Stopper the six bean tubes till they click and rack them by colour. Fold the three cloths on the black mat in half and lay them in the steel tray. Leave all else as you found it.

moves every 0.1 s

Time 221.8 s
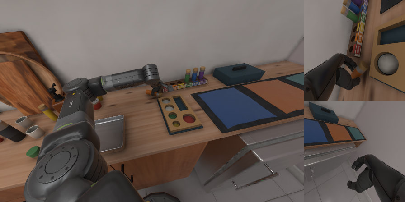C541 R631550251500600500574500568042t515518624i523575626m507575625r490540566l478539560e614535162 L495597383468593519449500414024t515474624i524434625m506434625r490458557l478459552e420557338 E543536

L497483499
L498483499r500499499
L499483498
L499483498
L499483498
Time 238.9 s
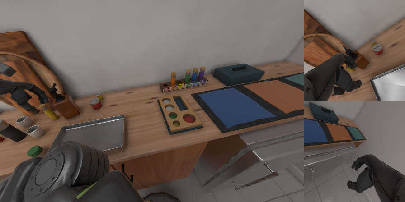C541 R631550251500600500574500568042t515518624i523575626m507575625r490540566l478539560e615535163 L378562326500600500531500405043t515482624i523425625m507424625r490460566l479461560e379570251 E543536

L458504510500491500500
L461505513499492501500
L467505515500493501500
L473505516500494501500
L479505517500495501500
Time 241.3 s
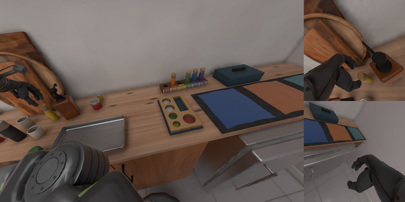C541 R631550251500600500574500568042t515518624i523575626m507575625r490540566l478539560e615536163 L351570346500600500549500413043t515482624i523425625m507424625r490460566l479461560e377566264 E543536

hold
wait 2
L502501500
L503503500
L503506499
L503508499e502510497
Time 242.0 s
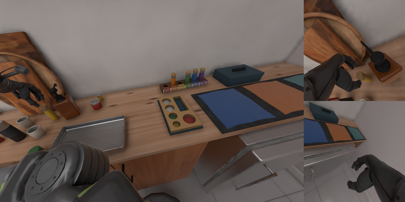C541 R631550251500600500574500568042t515518624i523575626m507575625r490540566l478539560e615536163 L351572346500600500549500413043t515482624i523425625m507424625r490460566l479461560e377567263 E543536

L502509500
L502509501
L502509501
L501509500
L501507499
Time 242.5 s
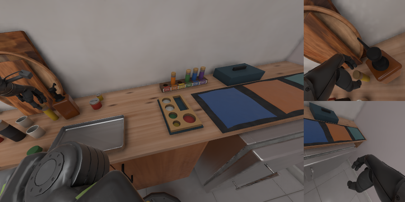C541 R631549251500600500574500568042t515518624i523575626m507575625r490540566l478539560e615535163 L351576346500600500549500413043t515482624i523425625m507424625r490460566l479461560e378570262 E543536

L501505500
hold
hold
L501499500
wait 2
Lt500495500i500504500m500505500
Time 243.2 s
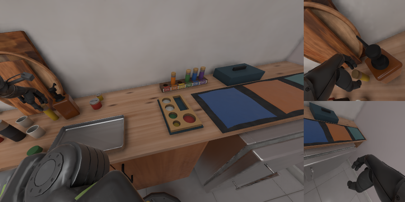C541 R631549251500600500574500568042t515518624i523575626m507575625r490540566l478539560e615535163 L351578346500600500549500413042t515482624i523425625m507424625r490460566l479461560e378571261 E543536

hold
Lt500495500i500504500m500505500
Lt500496500i500504500m500505500
Lt500496500i500504500m500505500
Lt500496500i500504500m500505500
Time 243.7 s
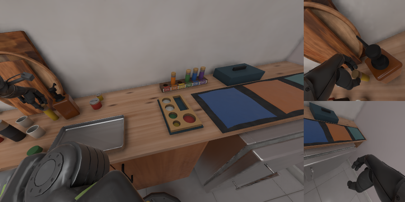C541 R631549251500600500574500568042t515518624i523575626m507575625r490540566l478539560e615535163 L351578346500600500549500413027t515475625i523432625m507433625r490460566l479461560e378571261 E543536

Lt500495500i500504500m500505500
Lt500500499i500504501m499500500
Li500504500
Li500505500m500500499
Lt500499500i500501499m500501499
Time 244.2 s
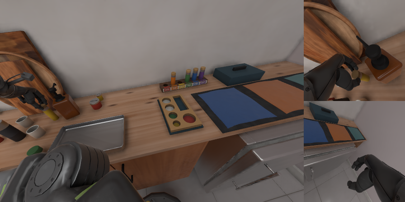C541 R631549251500600500574500568042t515518624i523575626m507575625r490540566l478539560e615535163 L351578346500600500549500413025t515476624i524438626m506434625r490460566l479461560e378571261 E543536

Lt500494499i500502499m500503499r500500499l500500499
Lt501492499m500504499r500500497l500500497
Li500503500l501500497
Lt501492499m500504499r500500497
Lt500491498i499505498m500505498r500500497l501499497
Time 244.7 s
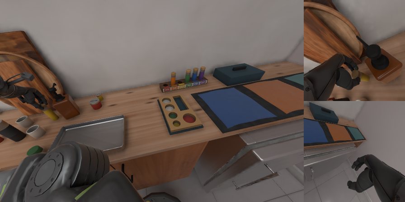C541 R631549251500600500574500568042t515518624i523575626m507575625r490540566l478539560e615535163 L351577346500600500549500413022t515473624i524437626m506435625r490460562l479461556e378571261 E543536

Li499505498
Lt501490498i499506499m500506498r500500497l500500498
Lr500499497l500500498
L501498500
L501494500
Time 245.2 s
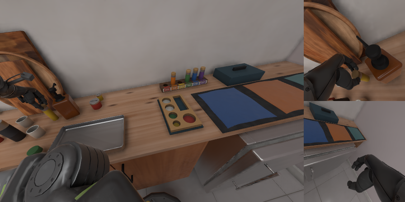C541 R631549251500600500574500568042t515518624i523575626m507575625r490540566l478539560e615535163 L351577346500600500550500413022t515474624i524438626m506435625r490460558l479460553e378571261 E543536

L501490500t501489497i499505498r500499498l500499499
L502485500t501488497m500506498
L502482499l500499499
L503480496t501487497i499506498m499507498r499499499l500499499
L504481493500501500500t501486497i499507498
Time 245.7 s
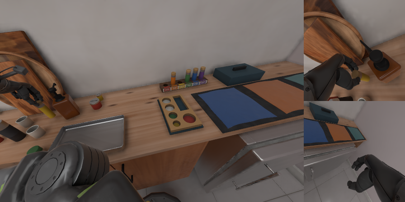C541 R631549251500600500574500568042t515518624i523575626m507575625r490540566l478539560e615535163 L351570345500600500549500413022t515473624i524438625m506435625r490458556l478459551e377567262 E543536

L508481487500502500500t501485496m500508497r500498499
L513480480500503500500m500508497
L520481472500505500500t501486496
L526483468500506500500
L531488471500507500500
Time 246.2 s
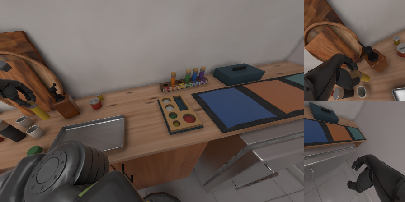C541 R631549251500600500574500568042t515518624i523575626m507575625r490540566l478539560e615535163 L360562333499600500543500410021t515473624i524438625m506435625r490457556l478458551e378566256 E543536

L534492477500507500500e503509488
L540497484500508500500
L544499490499507499500
L549499494499507499500
L551499497499507499500
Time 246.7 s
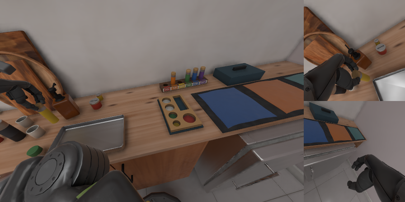C541 R631549251500600500574500568042t515518624i523575626m507575625r490540566l478539560e615535163 L380561327499600500532500405021t515473624i524438625m506435625r490457556l478458551e379569252 E543536

L550499501500508500500
L548499505500508500500
L546499509500508499500
L546499511500508499500e497494523
L545500512500508499500e498493527
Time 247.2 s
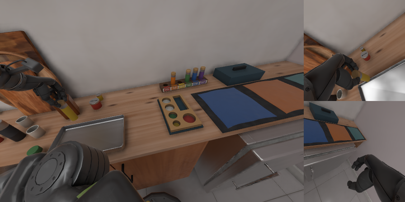C541 R631549251500600500574500568042t515518624i523575626m507575625r490540566l478539560e615535163 L402561330499600500519500402021t515473624i524438625m506435625r490457556l478458551e377568258 E543536

L545499513500508500500e497490526
L545499514499509500500e497479520
L545499515500509500500e498476519
L545500516500508499500e499476522
L545499517500508499500e500474524
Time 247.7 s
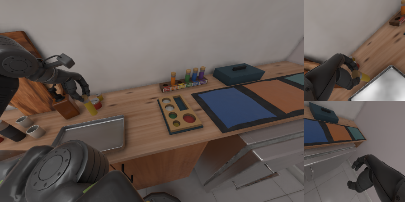C541 R631549251500600501574500568042t515518624i523575626m507575625r490540566l478539560e615536163 L424561337500600500505500400021t515473624i524438625m506435625r490457556l478458551e376559270 E543536

L545499517500508499500e503475530
L544500517500509500500
L544500518500508500500
L544499519500508500500
L544499518500507500500
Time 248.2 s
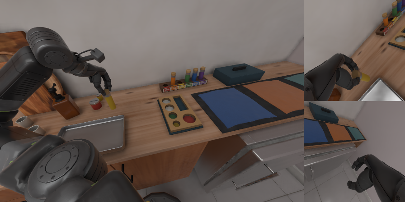C541 R631550251500600500574500568042t515518624i523575626m507575625r490540566l478539560e615535163 L445561345499600500491499400021t515473624i524438625m506435625r490457556l478458551e379549288 E543536

L544499518501507499500
L544499518500507499500
L543499518500506500500
L544499517500506500500
L544500517501505500500
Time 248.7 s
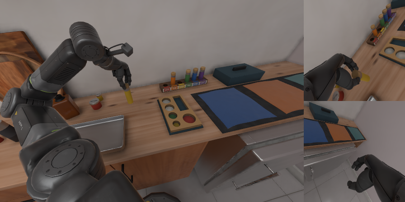C541 R631550251500600500574500568042t515518624i523575626m507575625r490540566l478539560e615535162 L466561354500600500481500402021t515473624i524438625m506435625r490457556l478458551e392549314 E543536

L546500516501505500500
L547499516500505500500e547515547
L548499516500505500500
L548498517500505500500
L547500516500505500500
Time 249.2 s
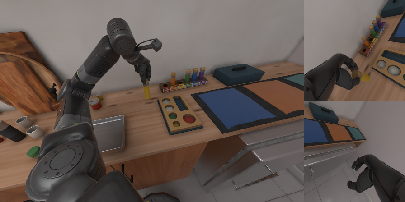C541 R631550251500600500574500568042t515518624i523575626m507575625r490540566l478539560e614535162 L489561363500600499473499404021t515473624i524438625m506435625r490457556l478458551e415556336 E543536

L547500517501505500500e540499521
L546500517501505500500e538496517
L545499518501505499500e539498515
L544499518500504499500e540500513
L543500519501504500500
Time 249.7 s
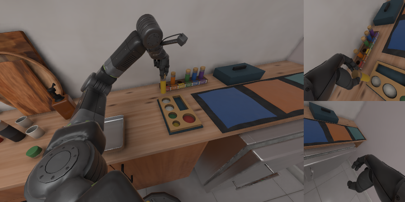C541 R631550250500600500574500568042t515518624i523575626m507575625r490540566l478539560e614535162 L511561372499600499465499406021t515473624i524438625m506435625r490457556l478458551e435556345 E543536

L541499519501503499500
L539501519501503499500
L536500520501503499500
L533501521
L528500520500501500500
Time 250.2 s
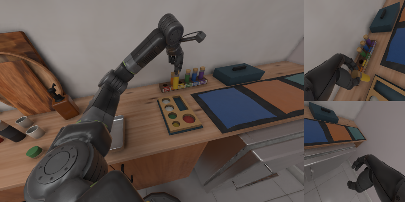C541 R631550250500600500574500568042t515518624i523575626m507575625r490540566l478539560e614535162 L529562382500600500461500408021t515473624i524438625m506435625r490457556l478458551e452555348 E543536

L524500520
L520500521
L518501523t502486496i498507498m500509496
L515502524501500499500
L512503526e515494499
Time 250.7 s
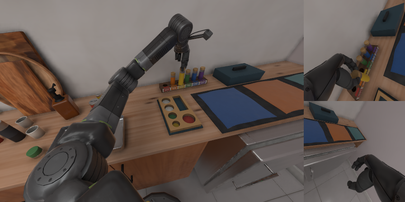C541 R631550250500600500574500568042t515518624i523575626m507575625r490540566l478539560e614535162 L539563393500600499460499408021t516473624i524438625m506436625r490457556l478458551e464554347 E543536

L509503525e512495498
L505503523e513500498
L502503519
L499505517
L498504514
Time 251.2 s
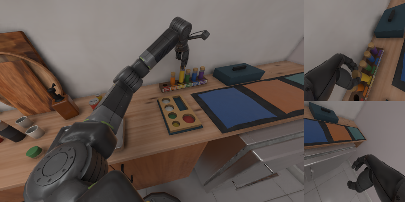C541 R631550250500600500574500568042t515518624i523575626m507575625r490540566l478539560e614535162 L541566403500600500460500408021t516473624i524438625m506436625r490457556l478458551e469553347 E543536

L497504511
L497504508
L497504506
hold
L499500501
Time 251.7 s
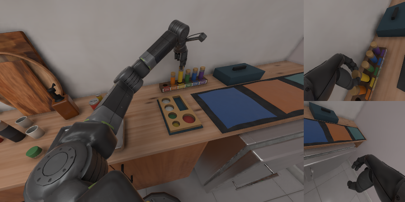C541 R631550250500600500574500568042t515518624i523575626m507575625r490540566l478539560e614535162 L540568407500600500460500408021t516473624i524438625m506436625r490457556l478458551e470553347 E543536

hold
Lt500485496i499506498m500508497
hold
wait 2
L499498499
L497498498
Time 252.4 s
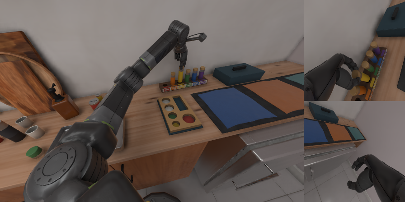C541 R631550250500600500574500568042t515518624i523575626m507575625r490540566l478539560e614535162 L540568407500600500460500408021t516473624i524438625m507436625r490457556l478458551e470553347 E543536

hold
hold
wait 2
L499501499
L499503499
L499504499
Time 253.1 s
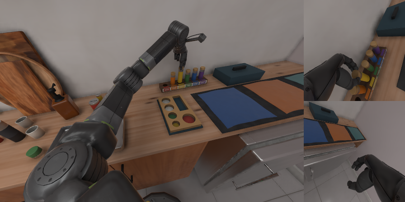C541 R631550250500600500574500568042t515518624i523575626m507575625r490540566l478539560e614535162 L540569407500600500460500408021t516473624i524438625m507436625r490457556l478458551e469554347 E543536

L498503500
L498504500
L499504499
hold
L499500499
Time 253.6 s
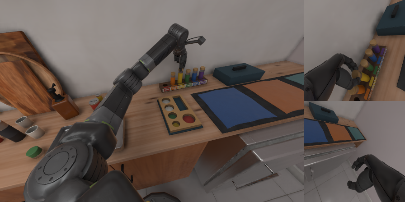C541 R631550250500600500574500568042t515518624i523575626m507575625r490540566l478539560e614535162 L540571407500600500461500408021t516473624i524438625m507436625r490457556l478458551e468555347 E543536

hold
hold
hold
L500502499
L500505499
L499507500
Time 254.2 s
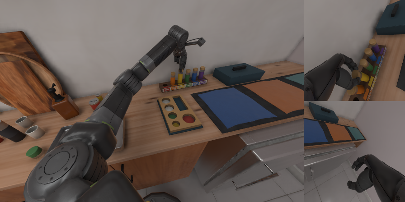C541 R631550250500600500574500568042t515518624i523575626m507575625r490540566l478539560e614535162 L540572407500600500460500408021t516473624i524438625m507436625r490457556l478458551e468556347 E543536

L499506500
L499505499
L499505499
L499504499
L499503500
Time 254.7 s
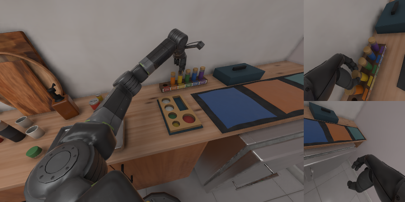C541 R631550250500600500574500568042t515518624i523575626m507575625r490540566l478539560e614535162 L540575407500600500460500408021t516473624i524438625m507436625r490457556l478458551e467558347 E543536

L499501499
hold
L499500499
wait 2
L499499500t500493498i499503499m500504498
L499498500t501500500i500501500m500501500
L499498499t500501500i500499500m500499500
Lt500501500i500498500m500498500
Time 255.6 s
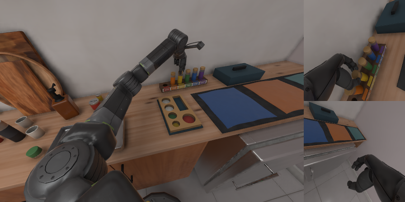C541 R631550250500600500574500568042t515518624i523575626m507575625r490540566l478539560e614535162 L540575407500600500460500408025t516475624i524437626m507434625r490457556l478458551e467558347 E543536

Lt500501500i500497500m500498500
Lt500502500i500497500m500497500
L499498500t500508500i500489500m500492500r500502504l500501501
L499496500t499506500l501502505
L499492499t499503500r500502507l500501504
L499488499l500501503
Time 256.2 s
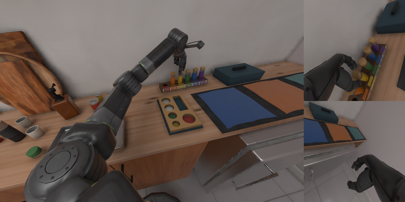C541 R631550250500600500574500568042t515518624i523575626m507575625r490540566l478539560e614535162 L540574407500600500460500408041t515482624i524425626m507426625r490459561l478460555e468558347 E543536

L499484499r500500503l500500502
L500483499r500500502
L500487499r500500502l501500502
hold
L498499500r500500501l500500502
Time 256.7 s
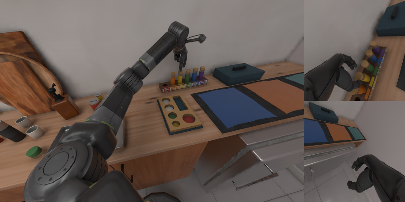C541 R631550250500600500574500568042t515518624i523575626m507575625r490540566l478539560e614535162 L540569407500600500460500408041t515481624i524425626m507425625r490459565l479461558e469554347 E543536

hold
hold
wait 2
Ll501501501e504506499
Le510513498
L500499499e516517497
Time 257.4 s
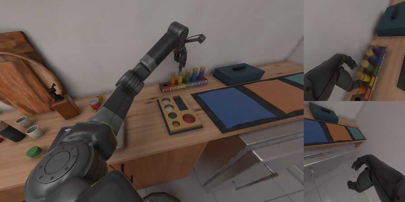C541 R631550250500600500574500568042t515518624i523575626m507575625r490540566l478539560e614535162 L540569407500600500460500408041t515481624i524425626m507425625r490459566l479461560e471557347 E543536

Le518518496
Le519517495
Le520517494
Le521515492
Le522514492
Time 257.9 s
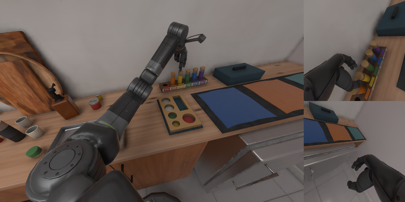C541 R631550250500600500574500568042t515518624i523575626m507575625r490540566l478539560e614535162 L540569407500600500460500408041t515481624i524425626m507425625r490459566l479461560e479565344 E543536

Le522512491
Le523511490
Le523508489
Le524507488
Le524505488
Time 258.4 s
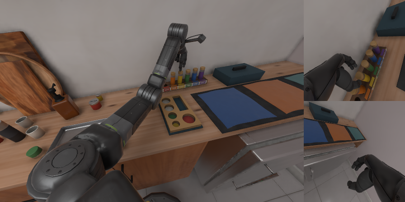C541 R631550250500600500574500568042t515518624i523575626m507575625r490540566l478539560e614535162 L540569407500600500460500408041t515481624i524425626m507425625r490459566l479461560e490570339 E543536

L499499500e524503487
Le524501487
Le524499486
Le523497486
Le523495485
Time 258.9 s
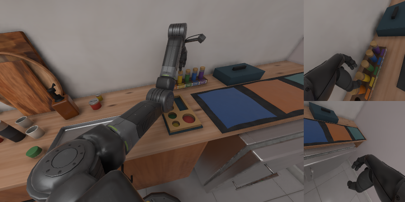C541 R631550250500600500574500568042t515518624i523575626m507575625r490540566l478539560e614535162 L540569407500600500460500408041t515481624i524425626m507425625r490459566l479461560e502571333 E543536

Le522494485
L497498498e517495488
L494497495e508500493
L489495492e501505498
L485493488500499500500
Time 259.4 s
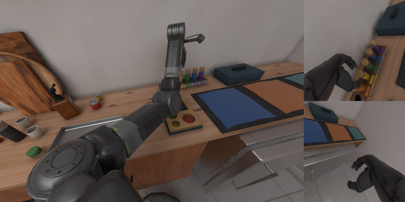C541 R631550250500600500574500568042t515518624i523575626m507575625r490540566l478539560e614535162 L537568405500600500461500408041t515481624i524425626m507425625r490459566l479461560e508570328 E543536

L482491486
L480490483500498500500
L476489480
L472489477500498500500
L467491475499497500500
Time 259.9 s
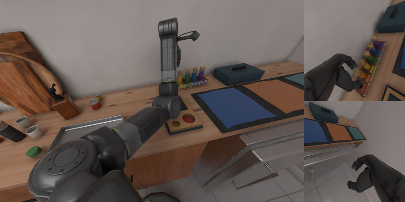C541 R631550250500600500574500568042t515518624i523575626m507575625r490540566l478539560e614535162 L527563395500600501463501407041t515481624i524425626m507425625r490459566l479461560e508575327 E543536

L463493474499496501500e509506491
L459494472500495501500e525497479
L457496469500494500500e533489471
L454497468499493500500e529485473
L452498468499492501500e523483478
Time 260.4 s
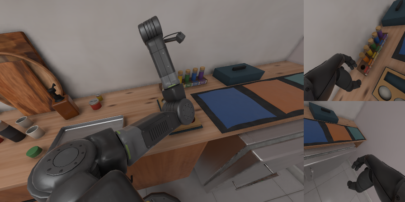C541 R631550250500600500574500568042t515518624i523575626m507575625r490540566l478539560e614535162 L507561381501600501473501404041t515481624i524425626m507425625r490459566l479461560e517574319 E543536

L451499469499492501500e517484484
L451498469499491501500e512484490
L451498470499491501500e507484495
L450498470499490501500e504484499
L449498470500489501500e500484503
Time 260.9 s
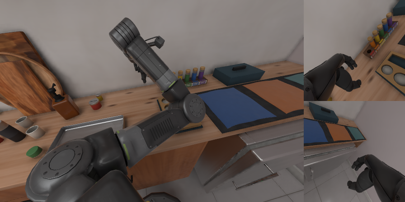C541 R631550250500600500574500568042t515518624i523575626m507575625r490540566l478539560e614535162 L484561366501600500488500401041t515481624i524425626m507425625r490459566l479461560e523566314 E543536

L449498471500489501500e496484508
L449498472499489501500e492483513
L449498473499488501500e488483517
L448498473499488501500e484482520
L448498474500488501500
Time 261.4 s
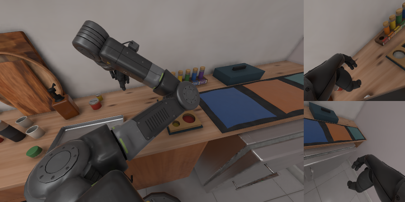C541 R631550251500600500574500568042t515518624i523575626m507575625r490540566l478539560e614535162 L460561352500600500507500400041t515481624i524425626m507425625r490459566l479461560e519559320 E543536

L448497475500488500500
L448498476500487500500e478470520
L448498476499487500500e477466518
L449498475499487500500
L448497475499486501500
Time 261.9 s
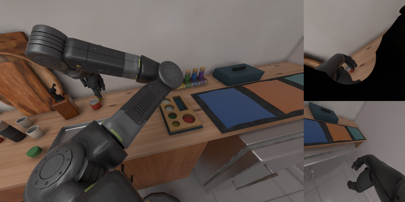C541 R631550251500600500574500568042t515518624i523575626m507575625r490540566l478539560e614535162 L436560340501600500528500404041t515481624i524425626m507425625r490459566l479461560e507545331 E543536

L448498475500485501500e462475520
L447498476500484501500e457480521
L448498476500484500500e451483520
L448497477499484500500e450486518
L447498478500484500500e450486514
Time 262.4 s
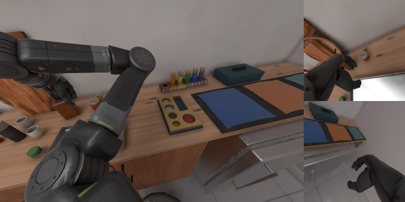C541 R631550251500600500574500568042t515518624i523575626m507575625r490540566l478539560e614535162 L411559328500600500553500415041t515481624i524425626m507425625r490459566l479461560e485535341 E543536

L447498480500485501500
L447498483500486501500
L447499485500486500500
L446499487500487500500
L445500489500487501500
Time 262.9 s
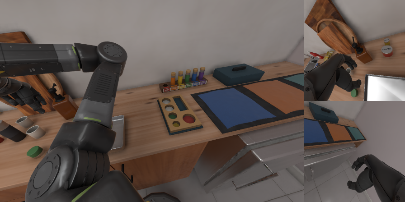C541 R631550251500600500574500568042t515518624i523575626m507575625r490540566l478539560e614535162 L385559320501600500571500430041t515481624i524425626m507425625r490459566l479461560e461530344 E543536

L445500491500488501500
L445501492500489501500
L446501492500489501500
L445502493500489501500
L445502493500490501500
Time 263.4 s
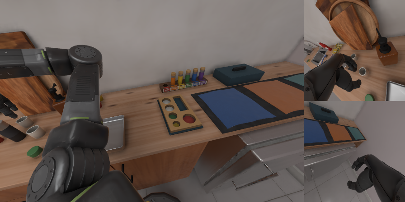C541 R631550251500600500574500568042t515518624i523575626m507575625r490540566l478539560e615536162 L358560316500600500583499444041t515481624i524425626m507425625r490459566l479461560e440530342 E543536

L444503493500491501500
L445503494500491501500
L447503495500492501500
L450503496501493501500
L453504496501494501500
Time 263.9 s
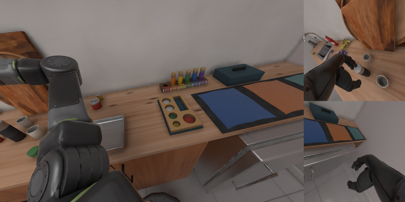C541 R631550251500600500574500568042t515518624i523575626m507575625r490540566l478539560e615536162 L332563313501600500590499456041t515481624i524425626m507425625r490459566l479461560e419534335 E543536

L457504497501495501500
L460505498500496501500
L463505499500496501500
L467505499500496501500
L470505499500497501500
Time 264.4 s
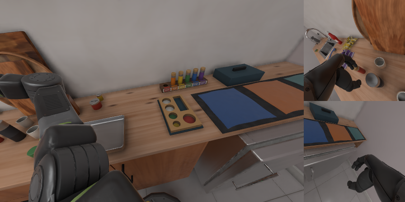C541 R631550251500600500574500568042t515518624i523575626m507575625r490540566l478539560e615535162 L314566312501600500593499462041t515481624i524425626m507425625r490459566l479461560e404543326 E543536

L473506500500498501500e472534476
L477506502501498501500e471539472
L480505502e474534470
L483504501
L487502499500499500500
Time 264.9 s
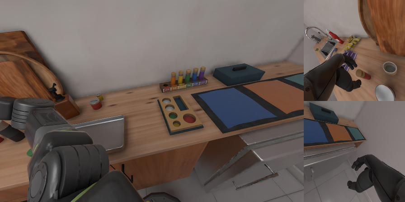C541 R631549251500600500574500568042t515518624i523575626m507575625r490540566l478539560e615535163 L303569313500600500593500464041t515481624i524425626m507425625r490459566l479461560e391558312 E543536

L490501499
L494500500
hold
hold
L501498500
hold
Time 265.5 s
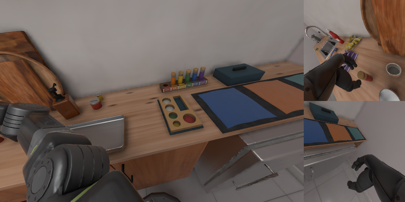C541 R631550251500600500574500568042t515518624i523575626m507575625r490540566l478539560e615535163 L300570313500600500594499465041t515481624i524425626m507425625r490459566l479461560e388560308 E543536

hold
hold
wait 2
L503498501
L504498501
L504498501
